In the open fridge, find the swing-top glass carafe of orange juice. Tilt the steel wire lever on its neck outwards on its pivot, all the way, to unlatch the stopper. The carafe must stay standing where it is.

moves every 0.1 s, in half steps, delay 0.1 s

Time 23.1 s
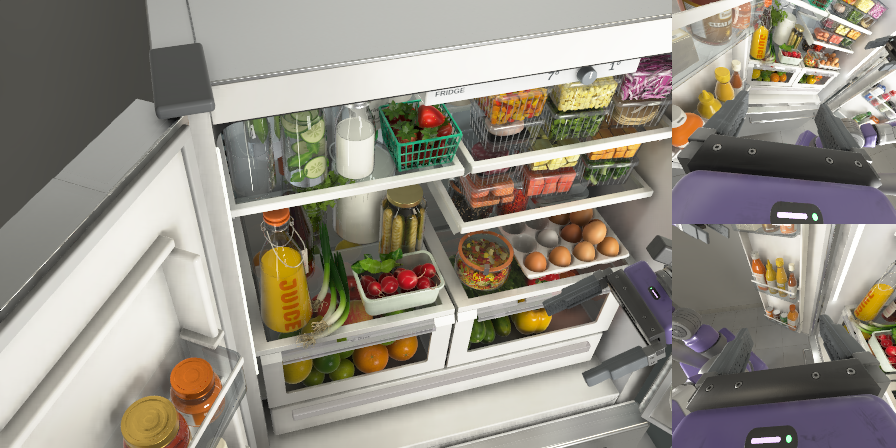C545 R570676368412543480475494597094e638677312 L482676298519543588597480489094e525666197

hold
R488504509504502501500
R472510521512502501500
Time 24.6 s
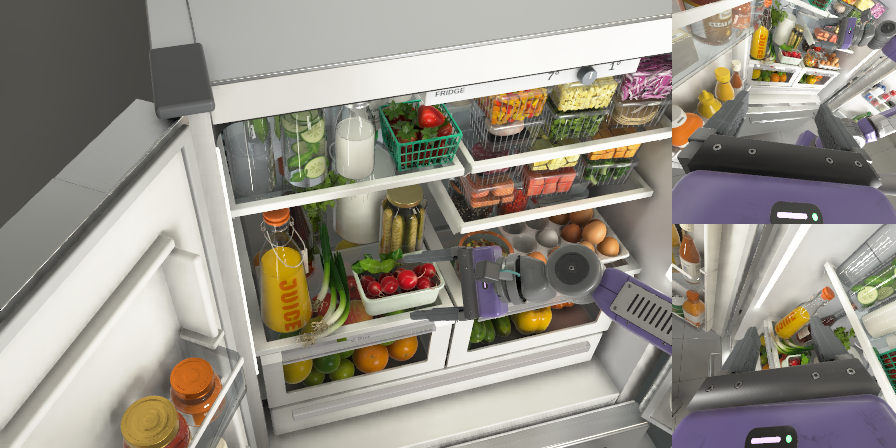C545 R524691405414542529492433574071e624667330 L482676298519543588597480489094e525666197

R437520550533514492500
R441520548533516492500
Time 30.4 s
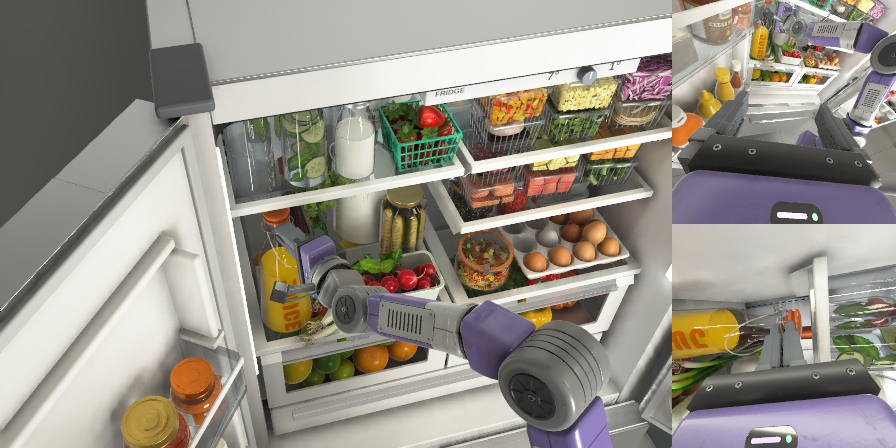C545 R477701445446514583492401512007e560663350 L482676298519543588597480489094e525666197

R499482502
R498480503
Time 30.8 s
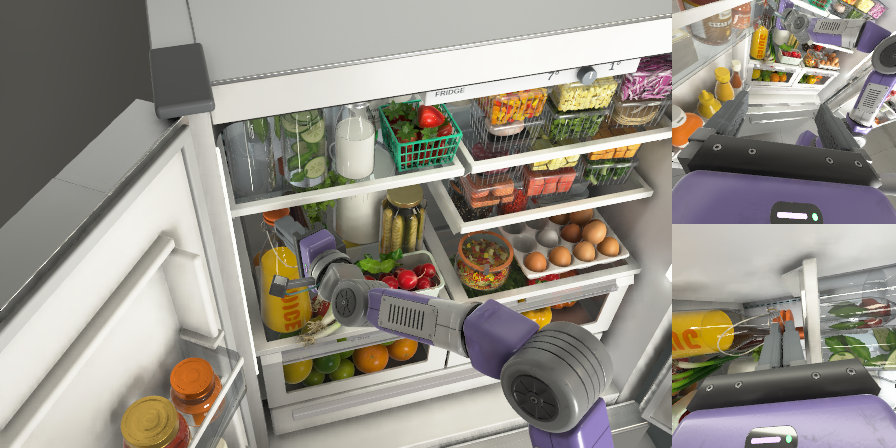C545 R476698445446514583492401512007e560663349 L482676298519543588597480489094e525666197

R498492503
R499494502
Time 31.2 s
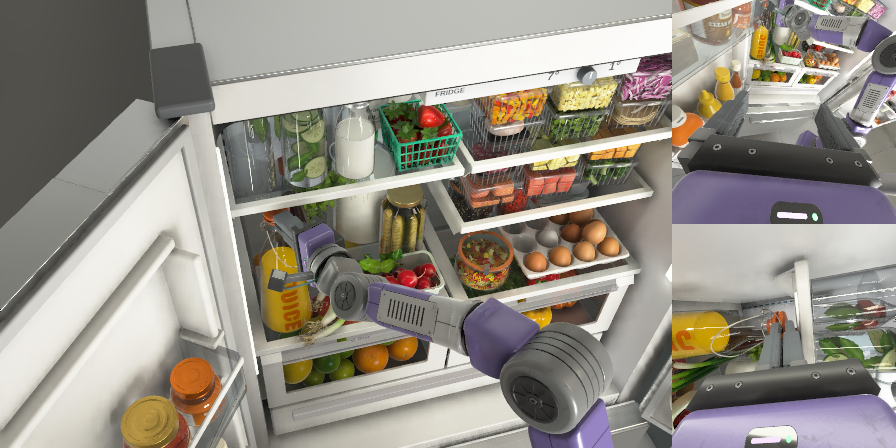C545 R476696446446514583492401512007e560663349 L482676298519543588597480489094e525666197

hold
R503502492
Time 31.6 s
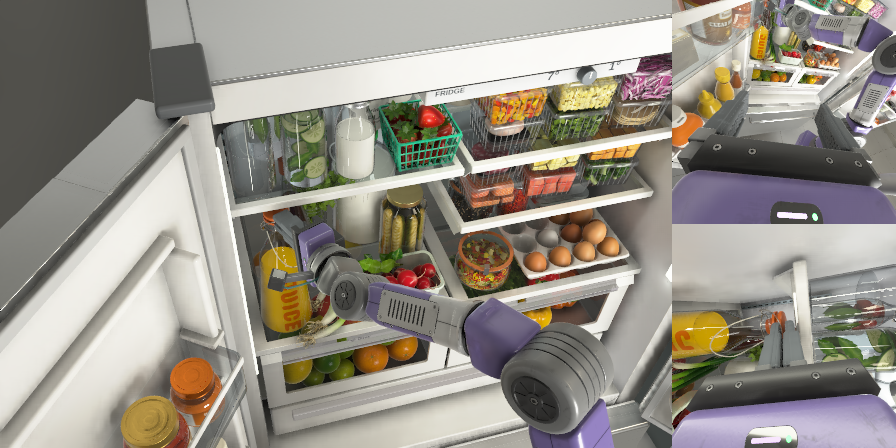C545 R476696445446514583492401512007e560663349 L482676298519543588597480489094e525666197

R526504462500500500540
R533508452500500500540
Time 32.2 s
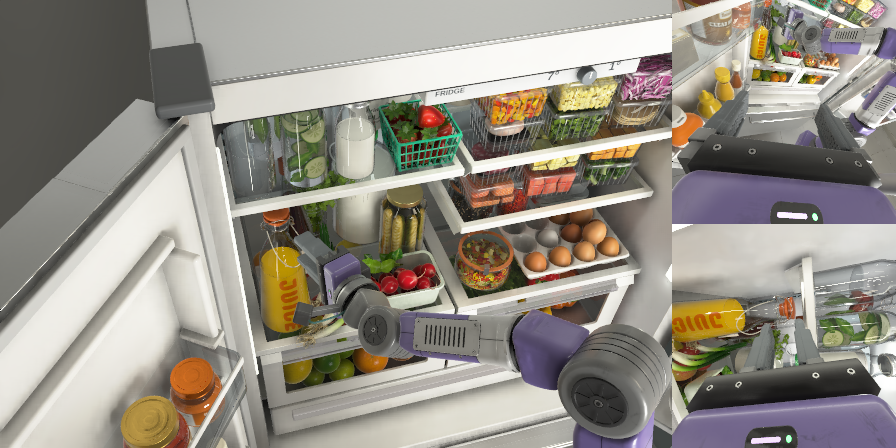C545 R488699430446514583493401512045e578658345 L482676298519543588597480489094e525666197

R523510470500500500540
R512506484500500500536
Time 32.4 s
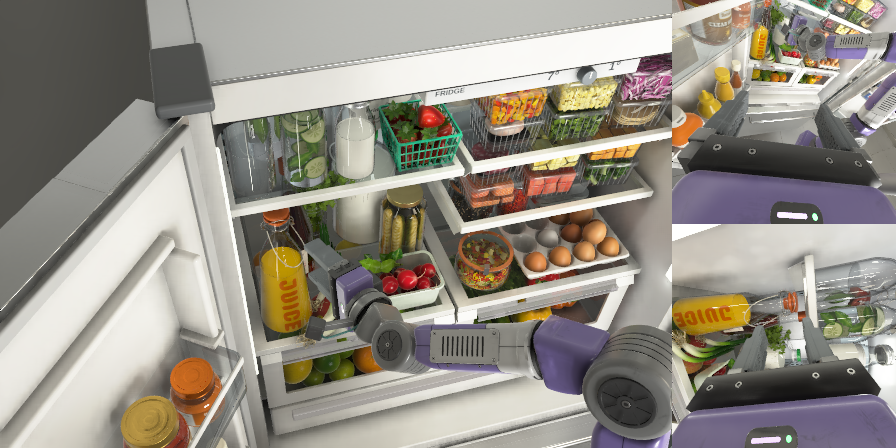C545 R491700426445514583493401512058e581658344 L482676298519543588597480489094e525666197

hold
hold
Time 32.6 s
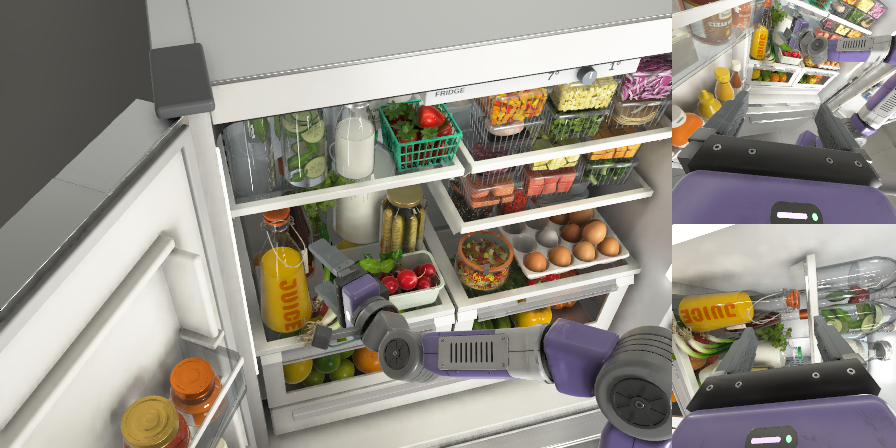C545 R492701424445514583493401512087e583658344 L482676298519543588597480489094e525666197

R499502502
hold
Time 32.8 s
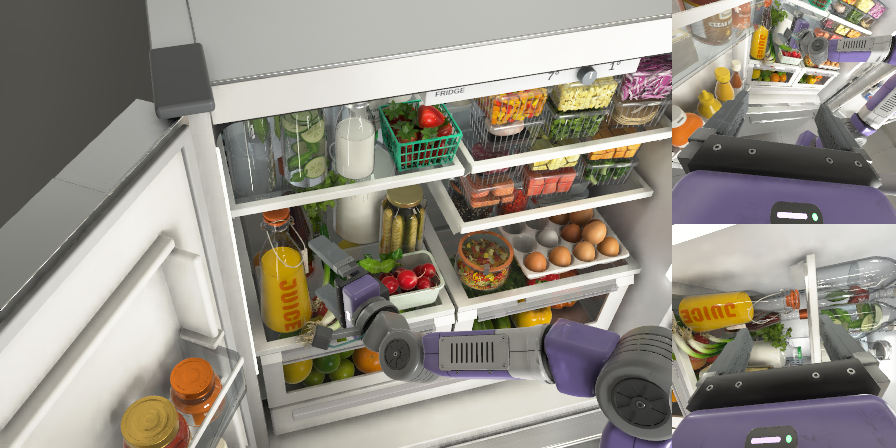C545 R492701424445514583493401512094e583658344 L482676298519543588597480489094e525666197

hold
hold
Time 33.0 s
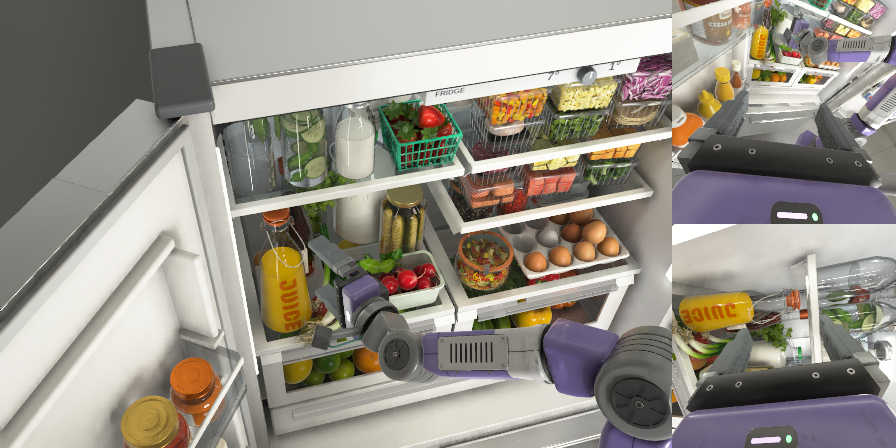C545 R492701424445514583493401512094e583658344 L482676298519543588597480489094e525666197

hold
hold
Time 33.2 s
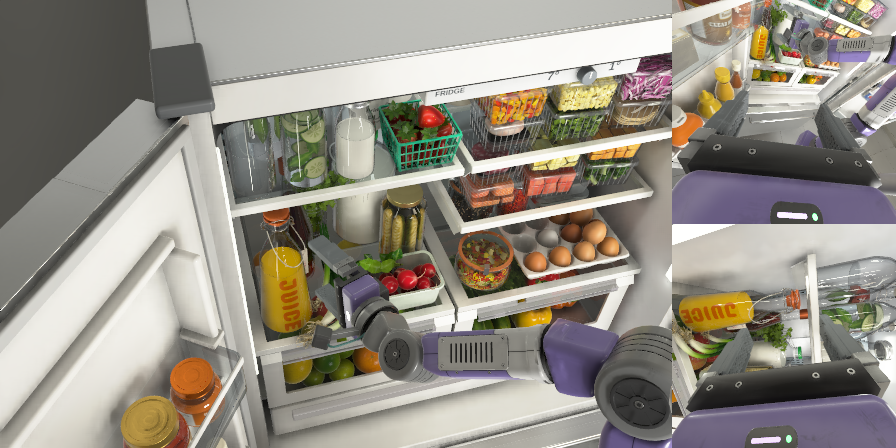C545 R492701424445514583493401512094e583658344 L482676298519543588597480489094e525666197

hold
hold
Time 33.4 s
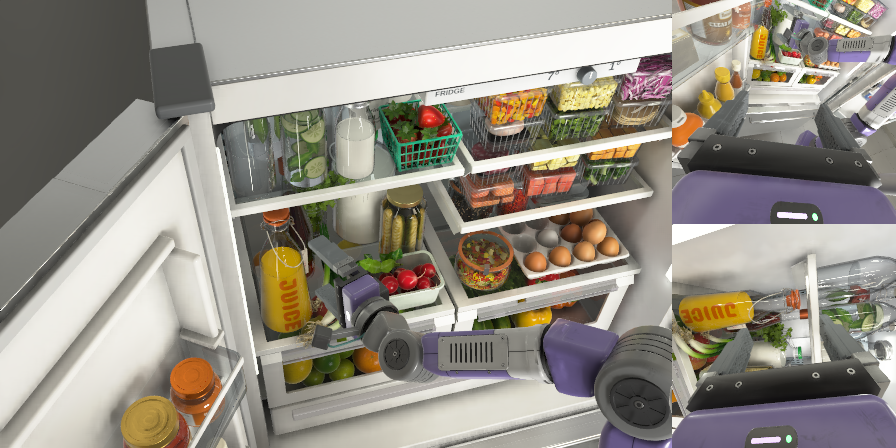C545 R492701424445514583493401512094e583658344 L482676298519543588597480489094e525666197

hold
hold
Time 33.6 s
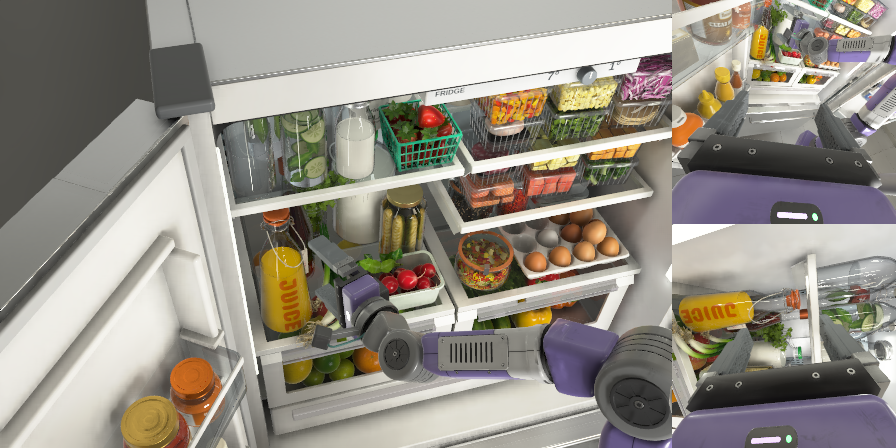C545 R492701424445514583493401512094e583658344 L482676298519543588597480489094e525666197

done
